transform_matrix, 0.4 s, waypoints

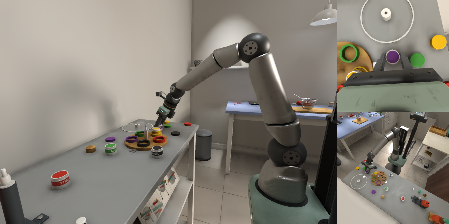R 596 -122 31, 50 -5 -86, -11 -99 0, 41. Base. Camera 228 657 288, 36 -91 -21, -93 -37 -1
matrix: 0.859 -0.106 0.501 0.596 -0.091 -0.994 -0.055 -0.122 0.504 0.002 -0.864 0.031; gripper: 0.041
base: 0.000 0.000 0.000

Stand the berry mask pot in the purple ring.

matrix: 0.857 -0.106 0.504 0.596 -0.095 -0.994 -0.048 -0.120 0.506 -0.007 -0.863 0.043; gripper: 0.031
